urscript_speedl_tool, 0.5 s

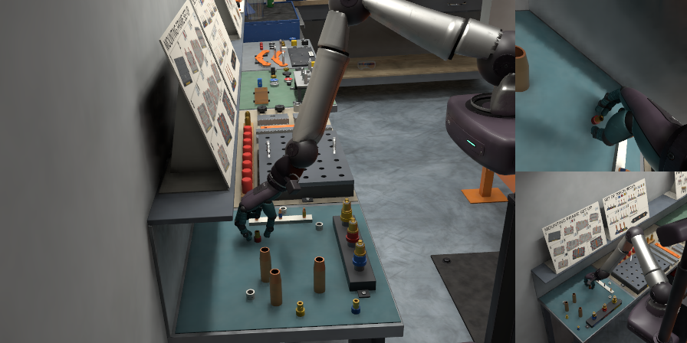R -41 730 1126, 0 100 0, -100 0 -2, 28, tips 15 25 124, 24 68 126, 6 68 125, -10 40 66, -21 39 60. Base. Camera 753, -3 45 89, 100 6 0

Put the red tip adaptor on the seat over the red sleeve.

speedl(in_tool([-0.001, -0.001, 0.003, 0.01, 0.00, 0.02]), a=5)
rq_move(184)
set_thumb([0.000, 0.005, 0.000])
set_index([0.000, -0.006, 0.000])
set_middle([0.000, -0.006, 0.000])
set_ring([0.000, 0.000, 0.000])
set_little([0.000, 0.000, 0.000])
set_base([0.000, 0.000, 0.000])
